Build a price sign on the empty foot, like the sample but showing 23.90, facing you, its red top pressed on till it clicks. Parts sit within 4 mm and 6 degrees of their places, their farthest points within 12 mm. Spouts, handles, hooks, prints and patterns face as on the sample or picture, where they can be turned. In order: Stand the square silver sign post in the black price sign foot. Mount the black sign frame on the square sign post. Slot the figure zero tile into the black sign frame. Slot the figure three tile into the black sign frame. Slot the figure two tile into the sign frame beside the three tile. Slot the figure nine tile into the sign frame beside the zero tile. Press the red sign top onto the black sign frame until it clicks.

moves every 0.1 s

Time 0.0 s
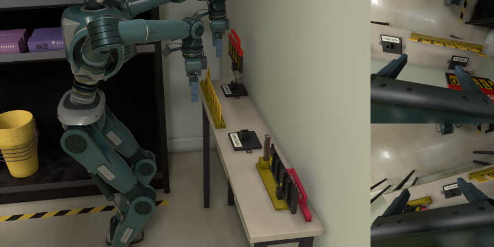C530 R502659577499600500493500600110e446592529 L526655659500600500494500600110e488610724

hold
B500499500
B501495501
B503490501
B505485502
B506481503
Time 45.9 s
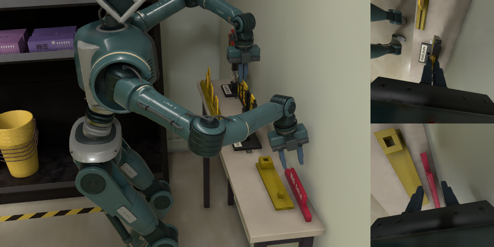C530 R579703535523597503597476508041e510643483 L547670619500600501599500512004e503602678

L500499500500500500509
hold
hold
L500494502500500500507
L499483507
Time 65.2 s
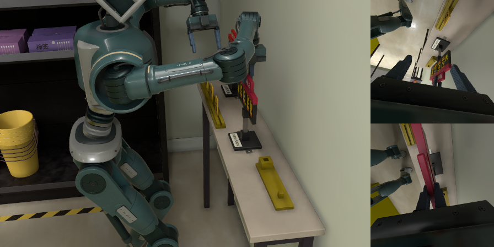C530 R549663603500600499599500513011e529616532 L516651651516585450595500530090e448620722

hold
hold
hold
R500504500
R500510500
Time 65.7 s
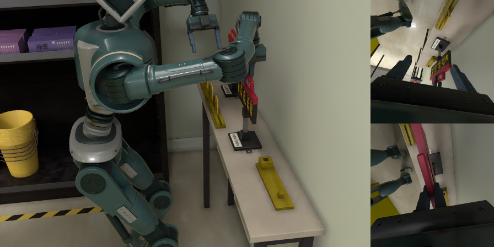C530 R549663604500600499599500513011e529616532 L516650651516585450595500530090e448620722

R500509499
R500507499
R500504499
R500501499500500500512
R500500500
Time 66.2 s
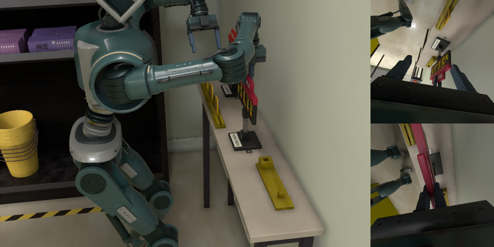C530 R549663603500600499599500513015e529617532 L516651651516585450595500530090e448620722

hold
hold
R500498499500500500522
R500488499
R499475498
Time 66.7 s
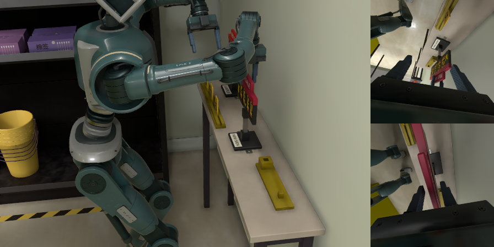C530 R549663603500600499599500513036e529616532 L516651651516585450595500530090e448620722

R492466492
R483465483
R474475471
R467488464
R464495460
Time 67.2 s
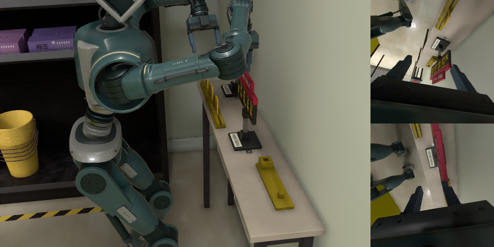C530 R542648594501600500599499513045e526609520 L516651651516585450595500530090e448620722

R465496462e486490457
R473496470e486488466
R480497478500500501500e489492476
R490500489
hold
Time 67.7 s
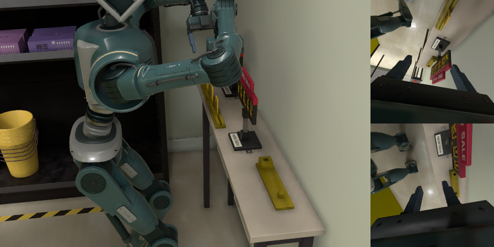C530 R527646578501600500599499513045e521606505 L516650651516585450595499530090e448619722

R500500500
R500500500
hold
hold
hold
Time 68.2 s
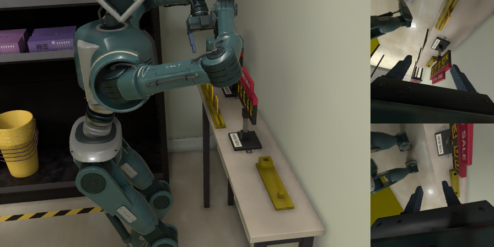C530 R527646578500600500599500513045e521606505 L516651651516585450595500530090e448619722

hold
hold
hold
hold
hold
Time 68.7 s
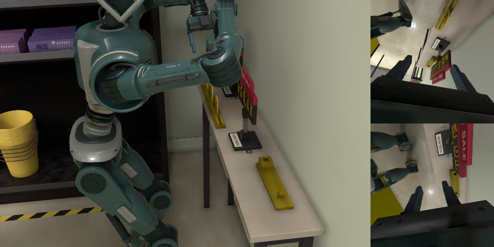C530 R527646578500600500599500513045e521606505 L516651651516585450595500530090e448619722

done
